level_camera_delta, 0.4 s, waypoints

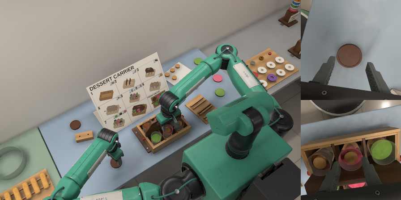R 51 1170 705, 0 100 0, -84 0 -54, 42. L -213 1228 564, 0 100 1, -74 -1 67, 61. Base. Camera 1280, -2 80 60, 100 3 0

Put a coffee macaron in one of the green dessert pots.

R511435492500500500500 L500500500 B500500500
